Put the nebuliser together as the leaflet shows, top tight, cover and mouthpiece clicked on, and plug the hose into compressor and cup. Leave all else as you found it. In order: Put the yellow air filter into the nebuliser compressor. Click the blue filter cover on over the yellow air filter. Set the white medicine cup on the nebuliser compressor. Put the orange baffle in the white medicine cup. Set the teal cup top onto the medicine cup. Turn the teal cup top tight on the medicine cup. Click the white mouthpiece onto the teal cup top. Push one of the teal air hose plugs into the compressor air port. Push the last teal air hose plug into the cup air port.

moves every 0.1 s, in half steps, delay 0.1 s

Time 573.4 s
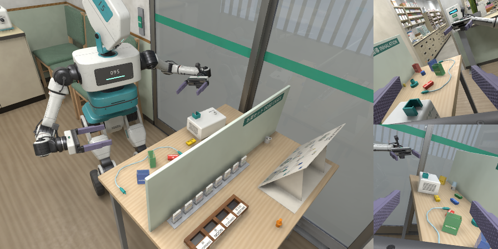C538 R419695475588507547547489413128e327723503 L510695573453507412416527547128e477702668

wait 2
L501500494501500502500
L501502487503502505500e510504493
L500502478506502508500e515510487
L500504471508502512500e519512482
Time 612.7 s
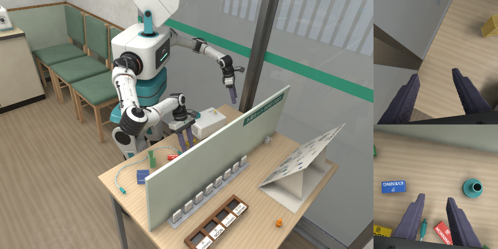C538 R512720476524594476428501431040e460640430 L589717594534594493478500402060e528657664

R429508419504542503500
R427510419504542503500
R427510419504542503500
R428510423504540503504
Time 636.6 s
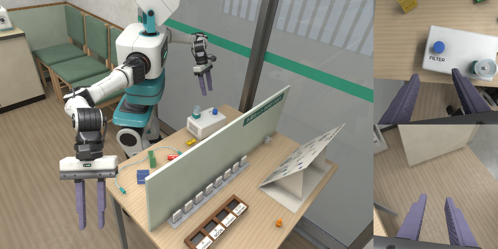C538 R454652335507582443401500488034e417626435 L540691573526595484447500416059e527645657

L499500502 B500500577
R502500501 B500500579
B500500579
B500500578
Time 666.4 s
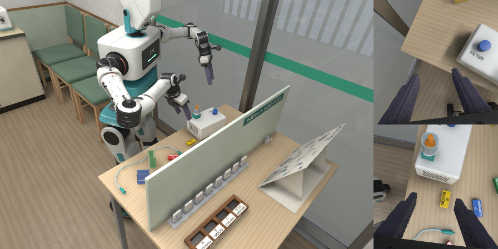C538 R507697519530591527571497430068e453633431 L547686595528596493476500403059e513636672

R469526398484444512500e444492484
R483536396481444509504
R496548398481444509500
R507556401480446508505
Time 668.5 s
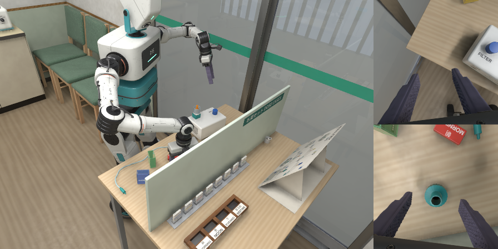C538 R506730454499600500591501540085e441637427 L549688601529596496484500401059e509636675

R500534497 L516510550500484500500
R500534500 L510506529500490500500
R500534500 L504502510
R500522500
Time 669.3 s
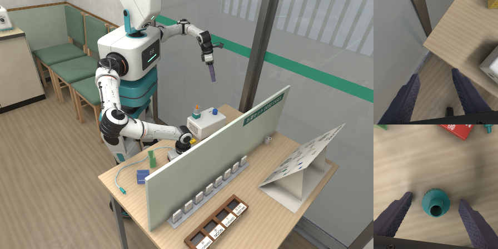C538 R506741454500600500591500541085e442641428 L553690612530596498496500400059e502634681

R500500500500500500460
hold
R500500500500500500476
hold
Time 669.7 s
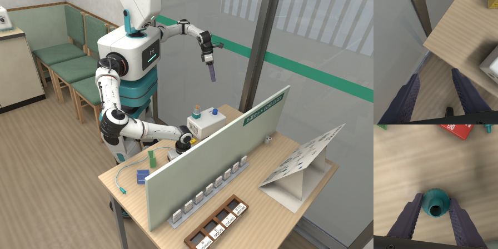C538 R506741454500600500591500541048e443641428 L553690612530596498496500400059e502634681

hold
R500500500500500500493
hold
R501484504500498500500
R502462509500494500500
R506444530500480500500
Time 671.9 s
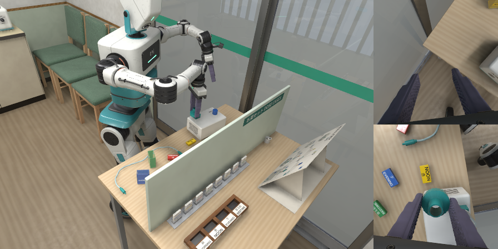C538 R521697528499600499456500590048e486625460 L553690612529596499496500400059e502635681

R519478591501448499500
R515492570501460499500
R510512543501476499500
R505518520501488499500
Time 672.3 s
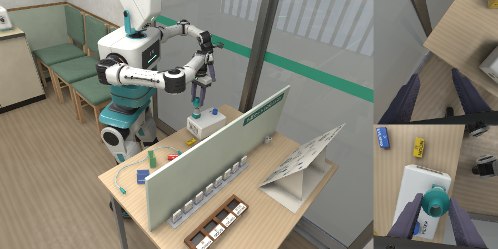C538 R525694546499600500428500570048e494624476 L553690612530596498496500400059e502635681

hold
hold
hold
hold
R500506500
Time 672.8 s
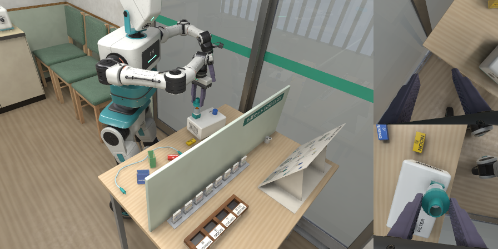C538 R525696547500600500426500567048e495625478 L553690612530596498496500400059e502635681

R500510500
R500512500
R501510499
R501512499
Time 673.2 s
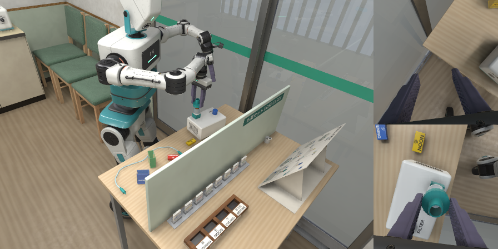C538 R525698547500600500426500567048e495626478 L553690612529596498496500400059e502635681

R499512499
R499512499
R500512500
R500512500
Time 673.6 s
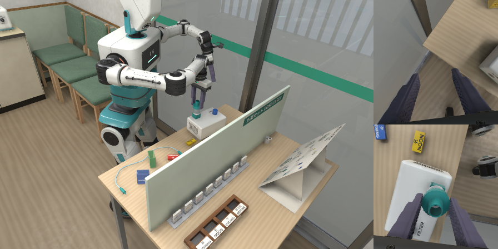C538 R525700547500600500426500567048e495628478 L553690612530596498496500400059e502635681

R500508500
hold
hold
R500500500500544500500
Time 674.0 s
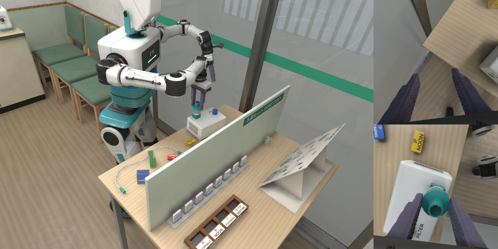C538 R525702547500600500426500567048e495628478 L553690612530596498496500400059e502635681

R500500500500590500500
R501502499499608501500
R501502499499608501500
R501502499499608499500
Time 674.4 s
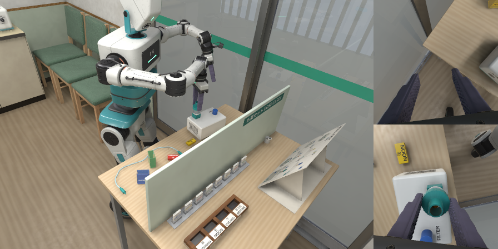C538 R525702547500600500461499592048e495629478 L553690612530596498496500400059e502635681

R501502499499608499500
R501502499500608500500
R500502497499608501500
R500502497499608501500
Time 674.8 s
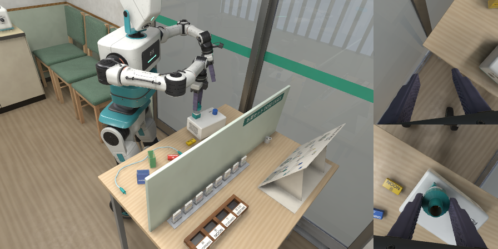C538 R525702547500600500549500587048e495628478 L553690612530596498496500400059e502635681

R500502497497608500500
R499502499497608500500
R499502499500608500500
R499502499500608500500
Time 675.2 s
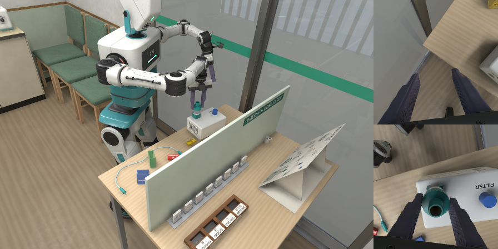C538 R525702547500600500597500525048e495628479 L553690612530596498496500400059e502635681

R500502500499610501500
R500502500499610501500
R500502500500608500500
R499502499500608500500
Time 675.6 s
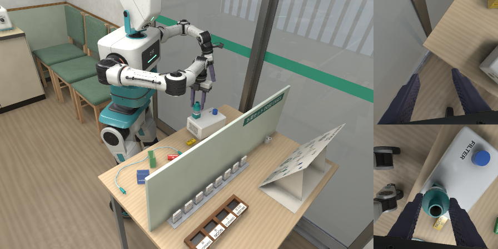C538 R525702547499600500584500446048e495628479 L553690612530596498496500400059e502635681

R500502500500608500500
R500502500500608500500
R500502500497608500500e501492504
R500502500497608500500
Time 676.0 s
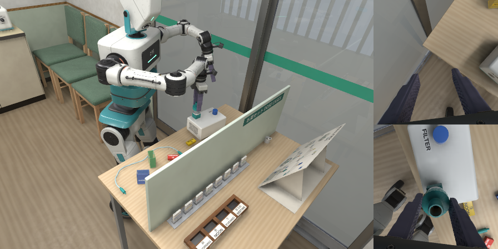C538 R525703547500600500519501402048e495628478 L553690612530596498496500400059e502635681

R500502500500608500500
R500502497500608500500
R500502500500608500500
R500502500497608500500
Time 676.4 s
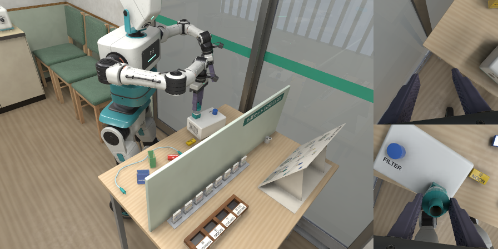C538 R525703547500600500450500413048e495627478 L553690612530596498496500400059e502634681

R500502500497608500500
R500502500500608500500
R499500499500602500514
R500500500500564500500
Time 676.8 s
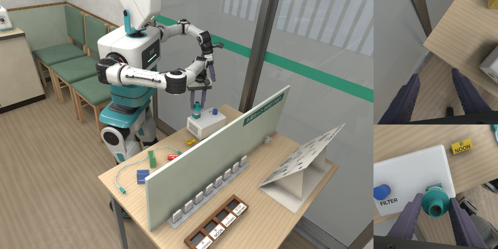C538 R525703547500600500401500486048e495627479 L553690612530596498496500400059e502634681

hold
R500500500
R500500500500500500500
hold
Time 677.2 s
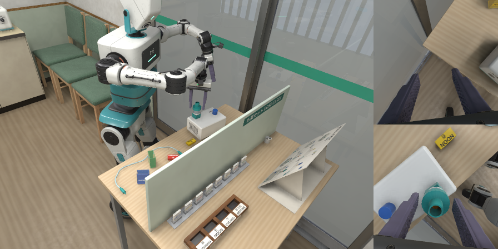C538 R525703547500600500401500514062e495626479 L553690612530596498496500400059e502634681

R500500500500492500500
R500500500500454500500
R500500500500414500500
R500500500500396500500
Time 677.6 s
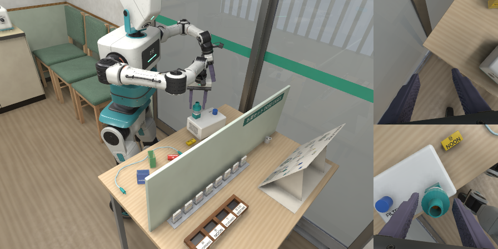C538 R525703547500600500400500491062e495627479 L553690612530596498496500400059e502634681

R500500500500392500500
R500500500500392500500
R500500500500392500500
R500500500501392501500
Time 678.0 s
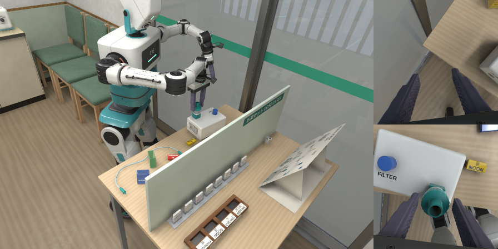C538 R525703547500600500430500429062e495627479 L553690612530596498496500400059e502634681

R500500500501390501500
R501500499500392500500
R501500499500392500500
R500500500500392500500
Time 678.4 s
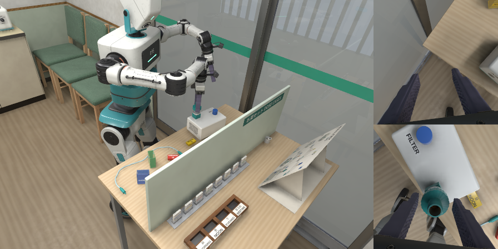C538 R525703547499600500514500401062e495628479 L553690612530596498496500400059e502634681

R500500500501392499500
R500500500501390499500
R500500500500390500500
R500500500500392500500
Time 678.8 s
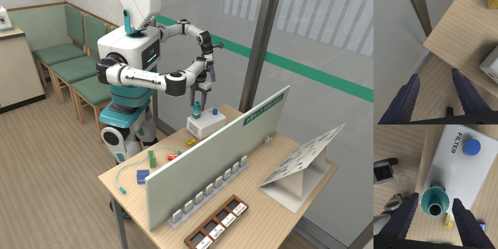C538 R525703547500600500582500443062e495628478 L553690612530596498496500400059e502634681

R500500500500392500500
R500500500500392500500
R499500501500392500500
R500500500501392501500
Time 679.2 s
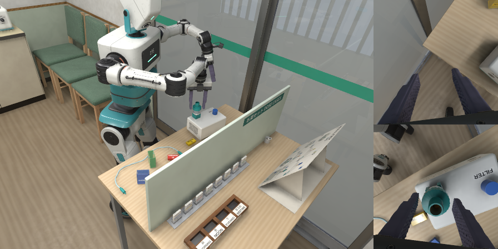C538 R525703547500600500598500520062e495628478 L553690612530596498496500400059e502634681

R500500500501398501500
R500500500500436500500
hold
hold
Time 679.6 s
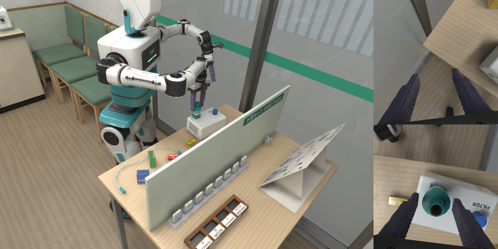C538 R525703547500600500570500571062e495629478 L553690612530596498496500400059e502634681

R500500500500500500481
hold
hold
hold
hold
